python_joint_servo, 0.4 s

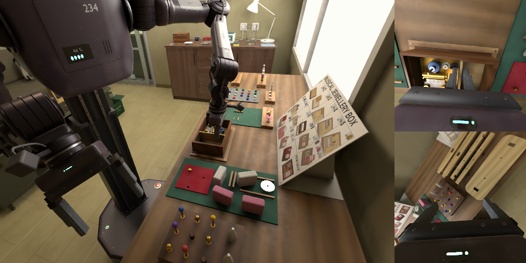R joints -15 5 -9 138 9 -88 29, 439 -181 230, 56 7 -82, -36 -88 -32, 110. L joints 80 72 -117 115 -57 -18 -28, 335 314 57, 0 0 -100, 39 -92 0, 14. Torso joints 780. Base. Camera 709 -211 550, -55 59 -59, 75 65 -5
right.servo_j([-0.267, 0.080, -0.162, 2.416, 0.162, -1.537, 0.498])
right.gripper.move(0.110)
left.servo_j([1.396, 1.248, -2.044, 2.011, -1.000, -0.313, -0.482])
left.gripper.move(0.014)
torso.move(0.780)
base.move(0.000, 0.000, 0.000)

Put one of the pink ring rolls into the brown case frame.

right.servo_j([-0.265, 0.077, -0.160, 2.414, 0.162, -1.537, 0.495])
left.servo_j([1.477, 1.239, -1.955, 2.064, -1.160, -0.245, -0.294])
left.gripper.move(0.054)
